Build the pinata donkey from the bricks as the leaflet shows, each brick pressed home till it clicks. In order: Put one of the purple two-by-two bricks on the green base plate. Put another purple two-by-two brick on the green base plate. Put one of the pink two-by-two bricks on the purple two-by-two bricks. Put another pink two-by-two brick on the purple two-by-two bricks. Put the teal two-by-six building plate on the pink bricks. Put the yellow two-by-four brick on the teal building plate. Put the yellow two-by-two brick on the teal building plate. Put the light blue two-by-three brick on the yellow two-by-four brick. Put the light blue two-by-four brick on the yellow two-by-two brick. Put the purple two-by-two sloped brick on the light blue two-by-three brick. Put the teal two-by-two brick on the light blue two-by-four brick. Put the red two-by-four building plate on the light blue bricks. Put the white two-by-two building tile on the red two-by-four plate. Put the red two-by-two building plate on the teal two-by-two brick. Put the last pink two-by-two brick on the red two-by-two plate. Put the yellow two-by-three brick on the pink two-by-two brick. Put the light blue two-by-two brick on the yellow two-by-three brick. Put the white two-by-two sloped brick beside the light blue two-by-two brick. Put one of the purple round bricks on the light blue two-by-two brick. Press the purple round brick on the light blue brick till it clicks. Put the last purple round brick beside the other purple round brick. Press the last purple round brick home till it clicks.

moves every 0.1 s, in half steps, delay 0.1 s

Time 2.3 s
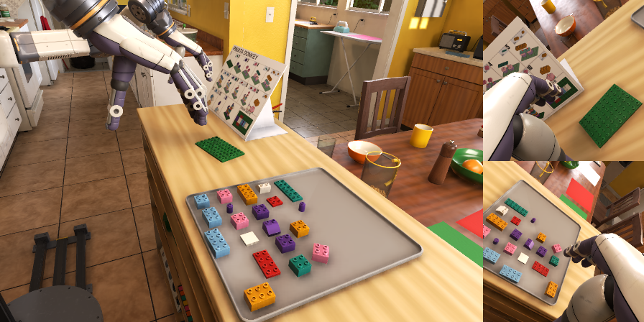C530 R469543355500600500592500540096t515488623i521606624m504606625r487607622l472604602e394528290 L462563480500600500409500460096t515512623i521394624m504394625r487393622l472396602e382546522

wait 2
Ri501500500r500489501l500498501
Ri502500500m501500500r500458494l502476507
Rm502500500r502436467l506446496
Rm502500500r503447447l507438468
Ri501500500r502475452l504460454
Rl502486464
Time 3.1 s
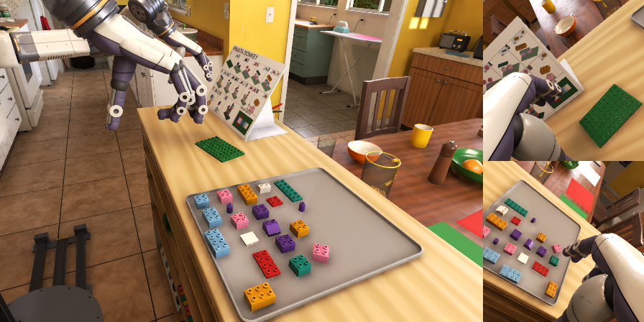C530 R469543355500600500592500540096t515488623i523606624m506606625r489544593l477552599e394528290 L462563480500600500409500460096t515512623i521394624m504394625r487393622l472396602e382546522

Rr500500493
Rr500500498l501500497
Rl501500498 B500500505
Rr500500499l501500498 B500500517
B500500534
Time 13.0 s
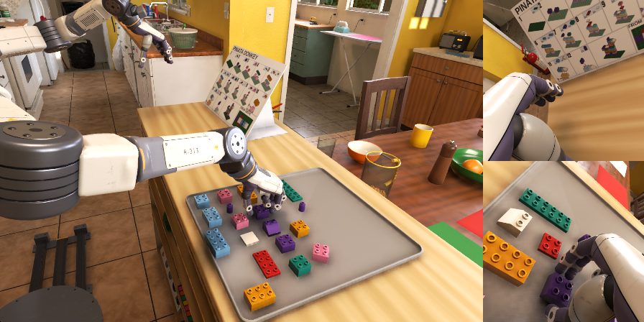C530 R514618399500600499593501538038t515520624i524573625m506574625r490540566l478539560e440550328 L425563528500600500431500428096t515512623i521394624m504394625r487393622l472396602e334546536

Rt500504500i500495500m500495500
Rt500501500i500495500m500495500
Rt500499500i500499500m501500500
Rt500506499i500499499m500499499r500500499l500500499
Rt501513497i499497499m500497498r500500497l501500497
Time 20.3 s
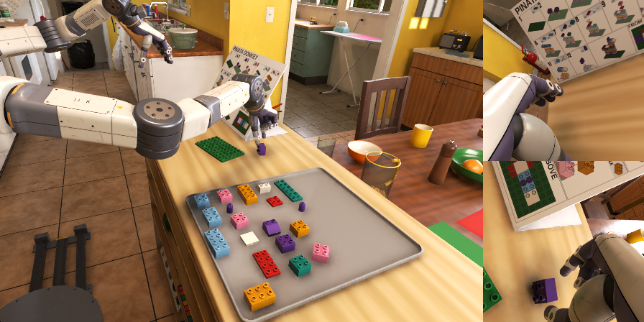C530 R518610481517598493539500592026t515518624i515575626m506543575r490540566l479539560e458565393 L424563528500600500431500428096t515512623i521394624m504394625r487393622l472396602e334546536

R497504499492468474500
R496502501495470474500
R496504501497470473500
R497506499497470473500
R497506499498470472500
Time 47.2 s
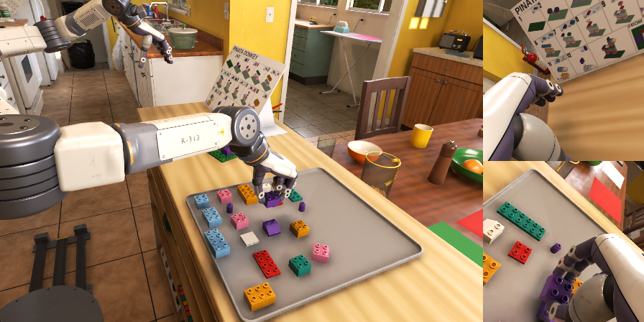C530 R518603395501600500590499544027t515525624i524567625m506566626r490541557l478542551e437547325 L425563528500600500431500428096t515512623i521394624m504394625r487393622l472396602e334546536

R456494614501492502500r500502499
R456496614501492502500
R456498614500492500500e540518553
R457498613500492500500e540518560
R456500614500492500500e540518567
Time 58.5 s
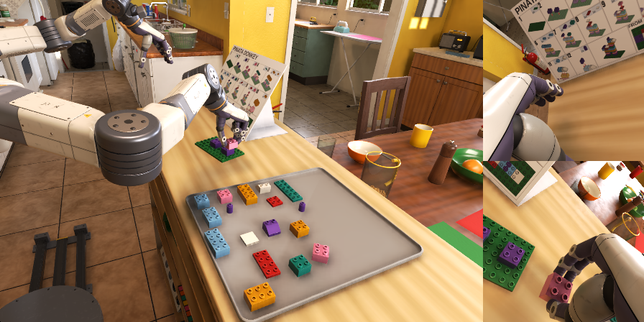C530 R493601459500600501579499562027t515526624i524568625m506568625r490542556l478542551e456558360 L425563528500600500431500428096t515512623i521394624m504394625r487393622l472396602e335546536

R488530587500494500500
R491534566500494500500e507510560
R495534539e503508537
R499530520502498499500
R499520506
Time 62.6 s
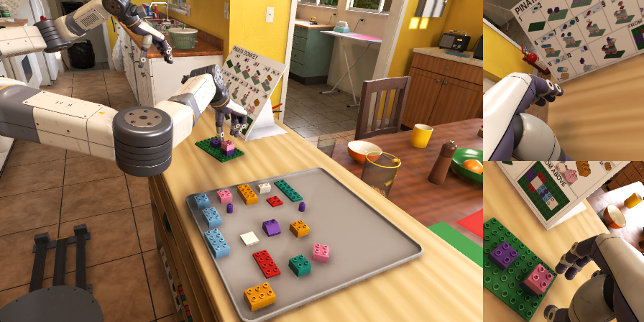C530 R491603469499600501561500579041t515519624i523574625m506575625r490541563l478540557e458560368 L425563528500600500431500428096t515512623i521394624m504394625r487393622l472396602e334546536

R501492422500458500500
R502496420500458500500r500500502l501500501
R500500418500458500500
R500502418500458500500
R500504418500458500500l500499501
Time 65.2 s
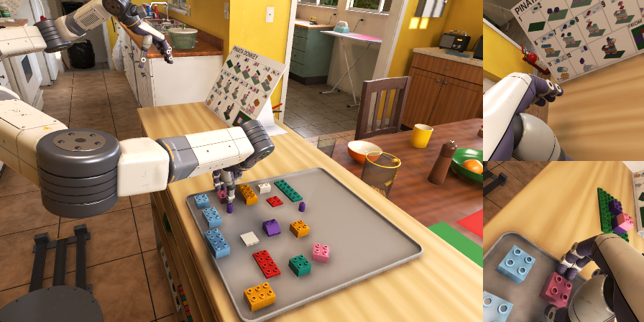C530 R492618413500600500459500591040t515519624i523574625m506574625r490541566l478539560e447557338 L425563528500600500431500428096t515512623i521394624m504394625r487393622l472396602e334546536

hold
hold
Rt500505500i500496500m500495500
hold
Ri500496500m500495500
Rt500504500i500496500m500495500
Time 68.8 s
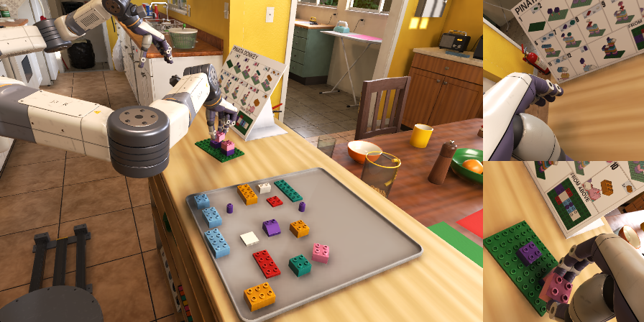C530 R483602472500600500551500586027t515525624i523567625m507567626r490543556l478542551e458559367 L424563528500600500431500428096t515512623i521394624m504394625r487393622l472396602e334546536

R489520577502542499500
R490526567502540499500
R493532550502534499500
R496534529500520500500
R499526513500510500500
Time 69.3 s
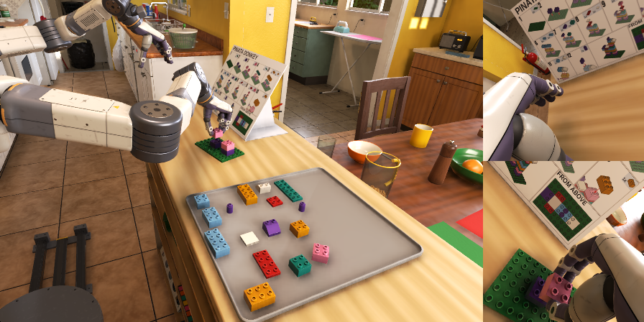C530 R481608488501600501575499567027t515525624i523567625m507567626r490543556l478542551e459563386 L424563528500600500431500428096t515512623i521394624m504394625r487393622l472396602e334546536

R499514503
hold
hold
hold
R500504500499496498500
R500508500
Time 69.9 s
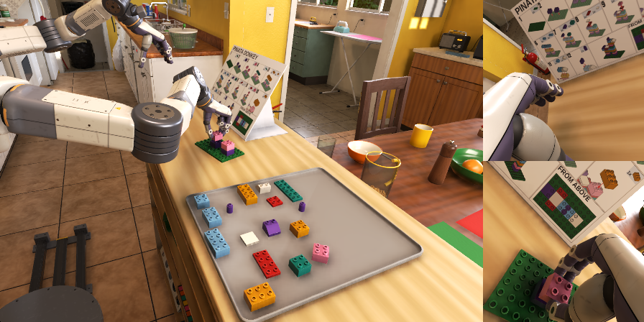C530 R481610489501600501576499565027t515525624i523567625m507567626r490543556l478542551e458565389 L424563528500600500431500428096t515512623i521394624m504394625r487393622l472396602e334546536

R499512498499496498500
R500512500
hold
hold
hold
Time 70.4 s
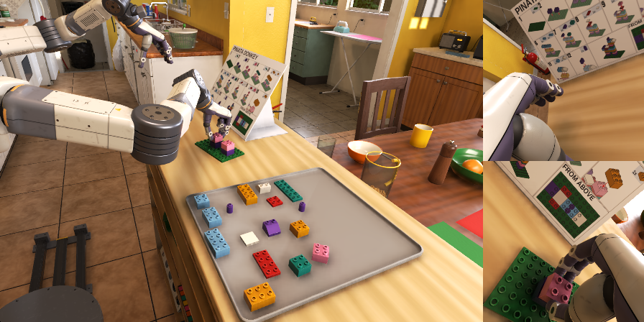C530 R481612489502600501575498567027t515525624i523567625m507567625r490543556l478542551e458566388 L424563528500600500431500428096t515512623i521394624m504394625r487393622l472396602e334546536

hold
R501504502
R502504503
hold
R498502501
R497502499
hold
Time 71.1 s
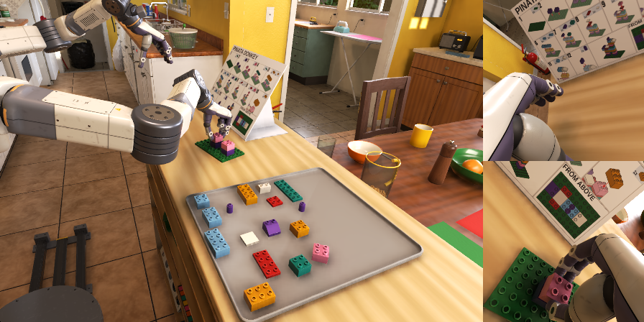C530 R481612489502600500575498567027t515525624i523567625m507567625r490543556l478542551e458566389 L424563528500600500431500428096t515512623i521394624m504394625r487393622l472396602e334546536

R501502497
hold
R503502498
Rt502514497m499492497
R503502501
hold
R498502501
hold
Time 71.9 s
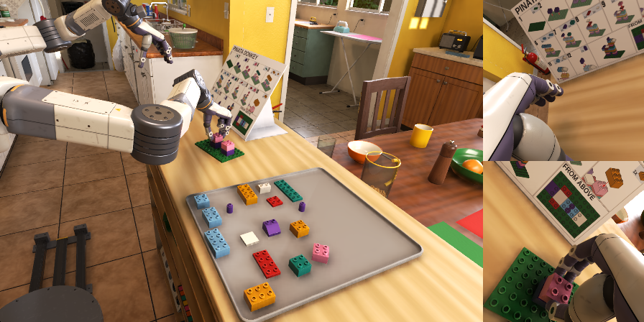C530 R481612489502600500575499567027t516525624i523567625m506567625r490543556l478542551e458566388 L424563528500600500431500428096t515512623i521394624m504394625r487393622l472396602e334546536

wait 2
R500508500t503525492i499489497m499488495
R500516500t505539484i498482494m499481492r500500501
R500522500t505543480i498480492m499479490r499500500
R502526499i498479492
R503524501r500500499
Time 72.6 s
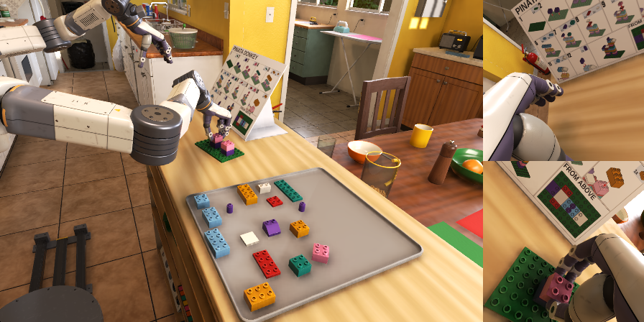C530 R481613489502600501574498567025t516526624i523567625m505566625r490543557l478542551e458566388 L424562528500600500431500428096t515512623i521394624m504394625r487393622l472396602e334546536

hold
R501512502
R501504502
R501502502
hold
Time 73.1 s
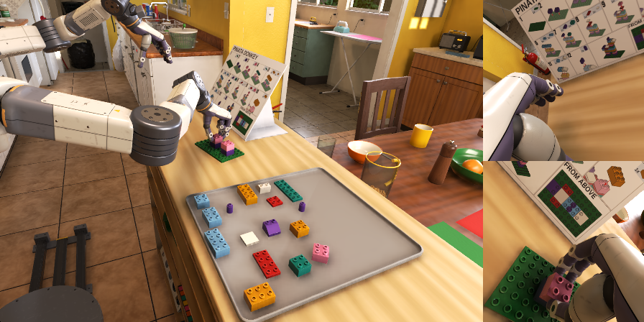C530 R481613489502600501575498567025t515526624i524567625m505566625r490543556l478542551e458567388 L424562528500600500431500428096t515512623i521394624m504394625r487393622l472396602e334546536

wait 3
R500502500t502523493i498489497m501489496
Rt500501500i500500501m500499500
R500500500t500498500i500502500m500502500
R500498500t500496500i500504500m499504500
R500484500t500492499i500507499m500507499r500499502l500499501
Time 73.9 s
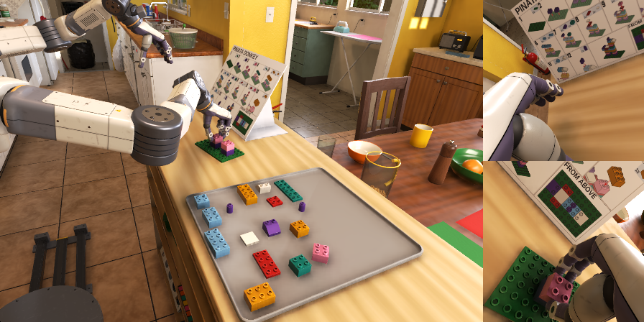C530 R481613489501600500575499567029t515524624i524568626m505568625r490543556l478542551e458566388 L424563528500600500431500428096t515512623i521394624m504394625r487393622l472396602e334546536

R500468500t500493500i500508500m500507500r500499504l500500503e504480499
R501454502t500496500i500503500m501504500l501498505
R500456500t500500501r500499506l501499503
R500470500t500502500m501499500l501498504
Rr500499505
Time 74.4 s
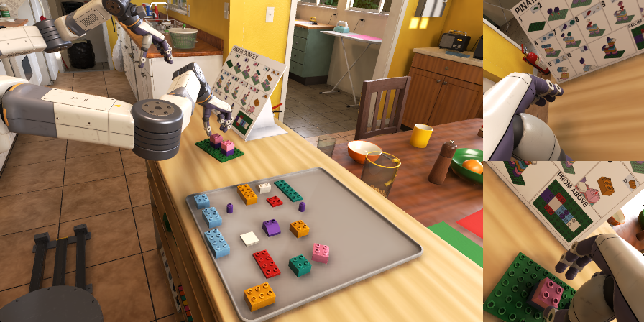C530 R481606489502600501575498567042t515518624i524575625m506575625r490541561l478540555e459563389 L424563528500600500431500428096t515512623i521394624m504394625r487393622l472396602e335546536

Rr500500502l501499503
Rr500500502l500500502
hold
Rt500499501i500501501
Rt499493501i498509502m499491496
Rt499482501i495520501m499478480
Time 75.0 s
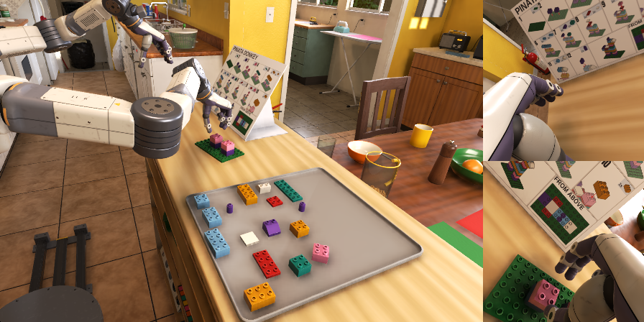C530 R481605489502600500575499567041t515519625i524575626m506574625r490541566l478539559e459562389 L424563528500600500431500428096t515512623i521394624m504394625r487393622l472396602e335546536

Rt500474499i495527499m500471461
Rt500475498i494522497m501479456
Ri495512497m501492471
hold
Rm500500496
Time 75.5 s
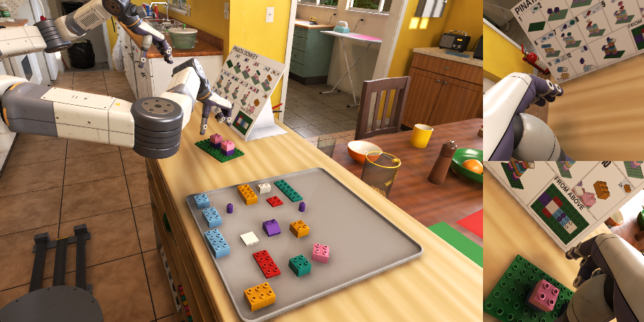C530 R481605489502600500575499567070t515489623i516605624m506544577r490541566l478539559e459562389 L425563528500600500431500428096t515512623i521394624m504394625r487393622l472396602e335546536

hold
R503494498t500515501i500489501
R506486494t500516501m500500499
R513476484500502500500t500514498i500487500
R521474474500504500500t500509493i500487490
R534476461500506500500t501511486i500486484
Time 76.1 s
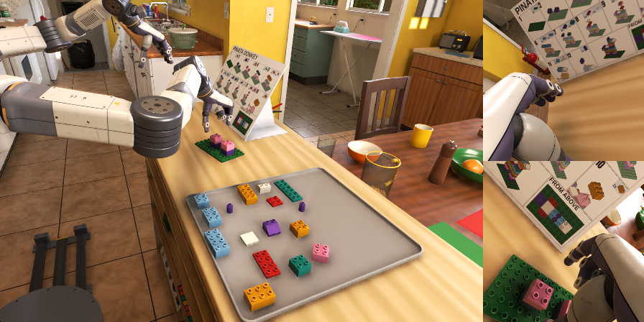C530 R482602487502600500575499566048t515504623i515592625m506544574r490541566l478539559e459561388 L424563528500600500431500428096t515512623i521394624m504394625r487393622l472396602e334546536

R542482451500508500500t501510485i501489484
R549486441500508500500t501511489i501491491
R553490438498508501500t501512494i501490497
R554494437498506501500i501490500
R553498436500506500500t501509499i501495500e497488452
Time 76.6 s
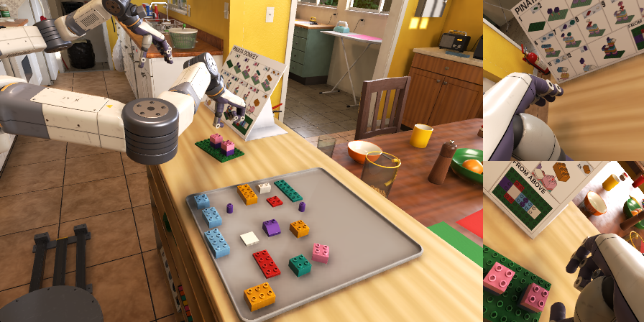C530 R493598475501600500579499562022t516521607i517572608m506544574r490541566l478539559e459560378 L425563528500600500431500428096t515512623i521394624m504394625r487393622l472396602e334546536

R555502434500508500500t500504500i500497500
R555502434500508500500t500500499i501494498m500500499r500500499
R555506434500508500500t500496500i500497500m500499500r500499500
R554506437500506500500t500501500m500500501
R554510437500506500500t501504499i501496499m500501500
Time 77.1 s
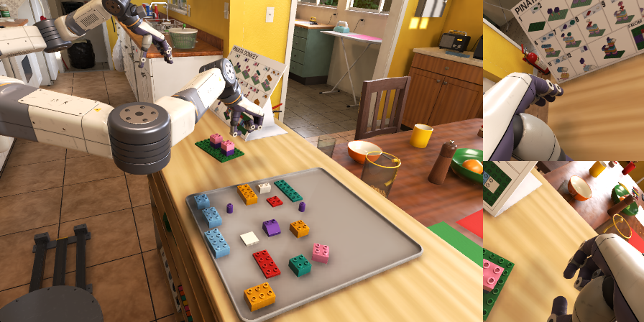C530 R506599459501600500582499557014t517525606i518565608m506543574r490540566l478539559e458558368 L425563528500600500431500428096t515512623i521394624m504394625r487393622l472396602e334546536

R554510437500506500500t501513495i502488494m500500497r500501498l501501498
R555514434500506500500t500502499i500498499m500500499r500501500l501500500
R553514436500506500500t500498501i499504501m500500501
R553518436500508500500t500495503
R553520438500508500500r500500501l500500501e493496478
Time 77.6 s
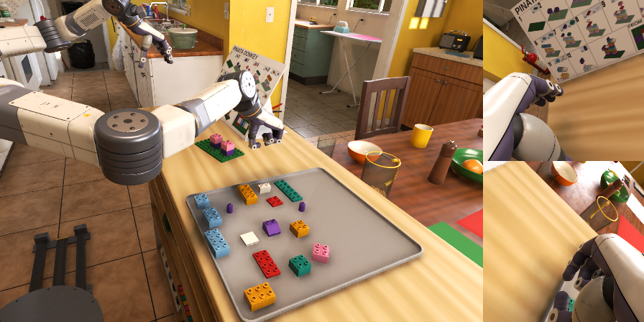C530 R518601444501600500585499553008t517530605i518563607m506543573r490541566l479539559e456558360 L424563528500600500431500428096t515512623i521394624m504394625r487393622l472396602e334546536

R553524438500508500500i500502501e495496482
R549528441500506500500e493500483
R547532444500506500500e498502489
R542532451500506500500e497502492
R534536461500506500500e498508497
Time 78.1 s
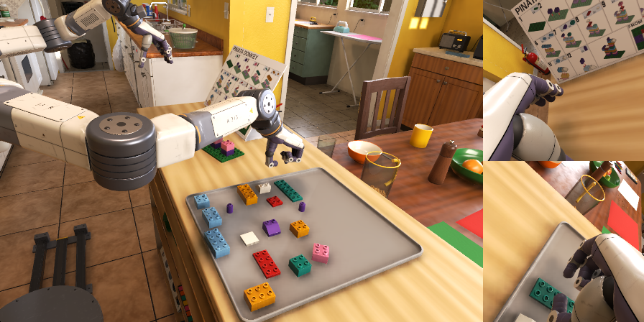C530 R530608430500600500588500548011t518529606i518566608m506544574r490540566l479539560e455558356 L424563528500600500431500428096t515512623i521394624m504394625r487393622l472396602e334546536

R526534471500506500500
R517534482
R509530489
R504522495
R501512497
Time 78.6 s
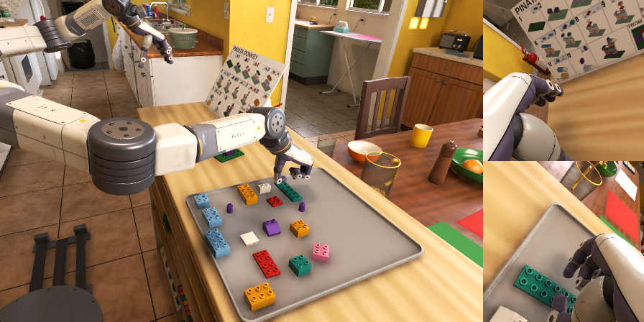C530 R535615425500600500589500545011t518529606i518566608m506544574r490540566l479539560e455560355 L425563528500600500431500428096t515512623i521394624m504394625r487393622l472396602e334546536

hold
hold
R500500500
R500502500
R500516500
R500528500500502500500
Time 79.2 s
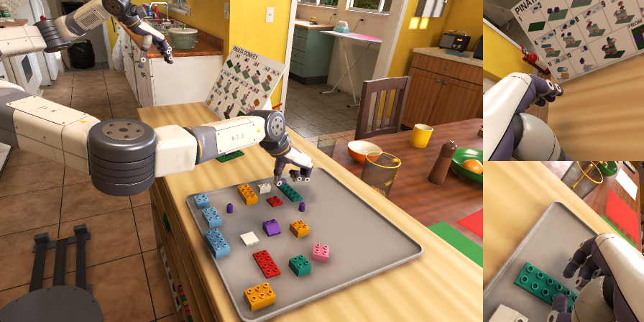C530 R535617424500600500589500545011t518529606i518566608m506544574r490540566l479539560e455560355 L425563528500600500431500428096t515512623i521394624m504394625r487393622l472396602e334546536

R500532500
R503524501
R500516500
R500510500
hold
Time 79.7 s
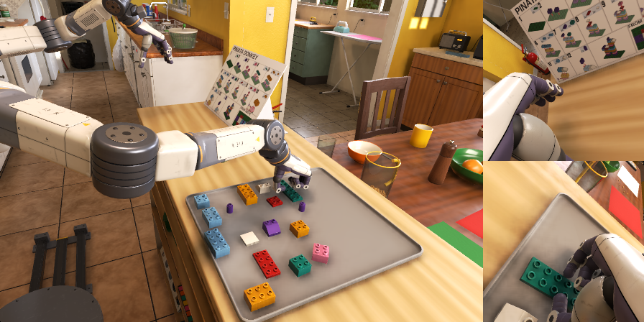C530 R535622424500600500590500544011t518529606i518566608m506544574r490540566l479539560e455562356 L425563528500600500431500428096t515512623i521394624m504394625r487393622l472396602e334546536

R500502500
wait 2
Rt500505500i500495500
hold
Ri500495500
Rt500500499i500499499
R502502499t501502498i501497498m500500498r500500498l500500498
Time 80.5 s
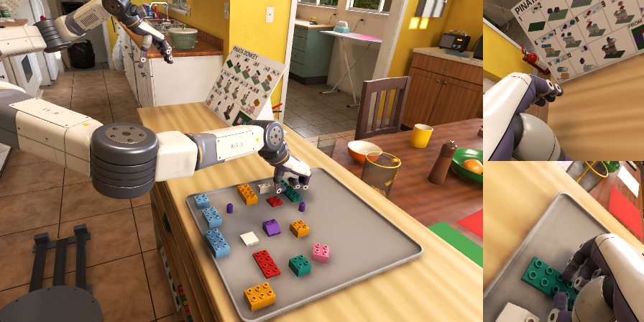C530 R535623425500600500590500544007t517531607i518563608m506544574r490540566l479539560e454562356 L424563528500600500431500428096t515512623i521394624m504394625r487393622l472396602e334546536

Rm500500497r500500497
Rt500504499i500496499m500500497l501500497
Rt500502499i500497499m500500497r500500497
Ri500498499m500500497r500500497l500500498
Rm500500497l500500498
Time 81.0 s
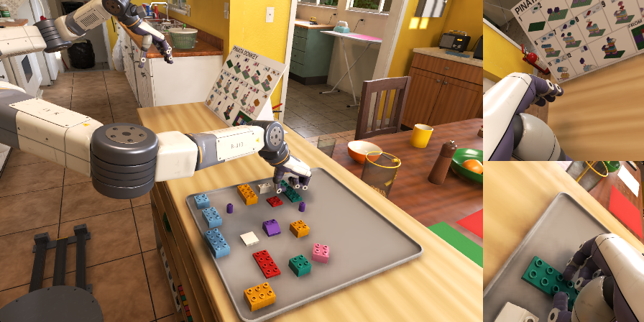C530 R535623424500600500590500544008t518531607i518563608m506544571r490540563l479539557e454562356 L424563528500600500431500428096t515512623i521394624m504394625r487393622l472396602e334546536

Rr499501498l500501498
hold
R500496500
R500490500
R500478500
R500464500
R494450509500498500500
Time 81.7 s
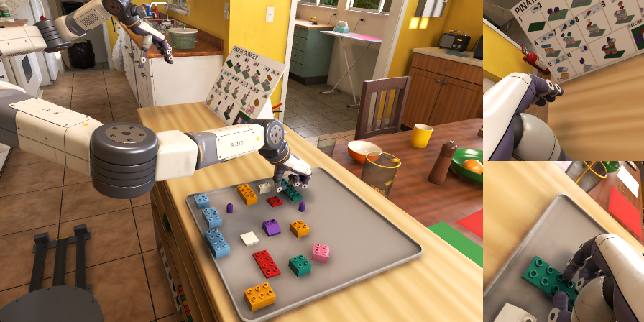C530 R535621424500600500590500544008t518531606i518563608m506544568r490541560l479540555e454562356 L425563528500600500431500428096t515512623i521394624m504394625r487393622l472396602e334546536

R480438523500496500500
R461436546500492500500
R445444566500492500500
R434458581500490500500
R426470588500490500500e509494525
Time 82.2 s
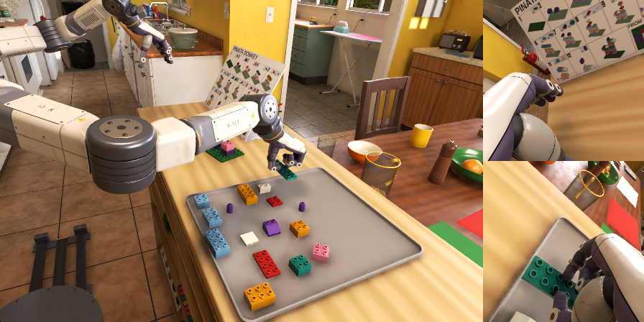C530 R529608431500600500588500548008t518531606i518563608m506544568r490541560l479540555e455559356 L424563528500600500431500428096t515512623i521394624m504394625r487393622l472396602e334546536

R426478588501490502500e510496529
R426484588501490502500e512494535
R425488589498490501500
R423490590500490500500
R425496589500490500500
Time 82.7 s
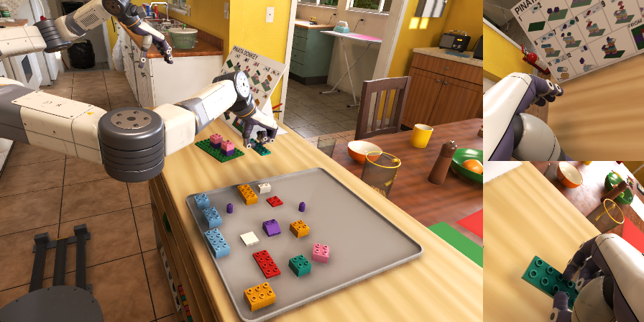C530 R512603452500600500584500555008t518531606i518563608m506544568r490541560l479540555e457558363 L425563528500600500431500428096t515512623i521394624m504394625r487393622l472396602e334546536

R425502589501490502500
R426508588501490502500
R430512583500492500500
R438518573500492500500
R447526562500492500500e501510545
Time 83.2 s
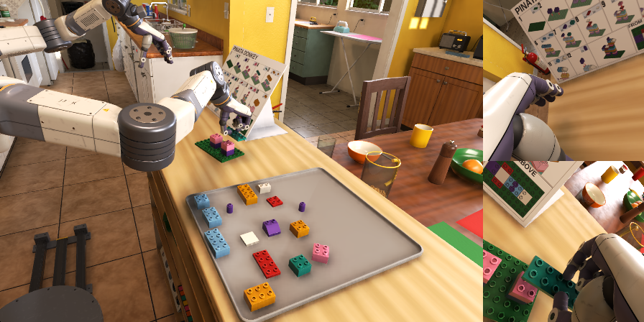C530 R494603473500600500579500561008t518531606i518563608m506544568r490541560l479540555e459561376 L425563528500600500431500428096t515512623i521394624m504394625r487393622l472396602e335546536

R465530541500492500500
R481530522
R493524507
hold
hold
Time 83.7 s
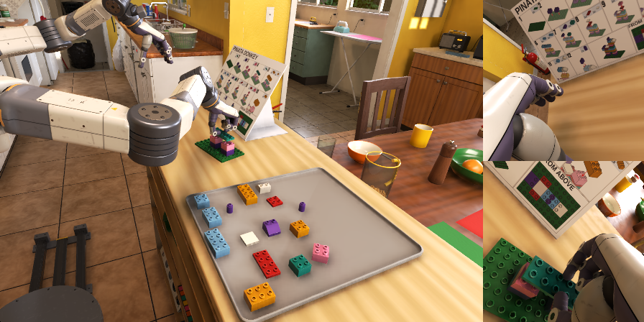C530 R486609482500600500576500565008t518531606i518563608m506544568r490541560l479540555e459563383 L425563528500600500431500428096t515512623i521394624m504394625r487393622l472396602e334546536

R500500500
hold
hold
R500506500500496500500
R500510500500494500500
R502512499500494500500
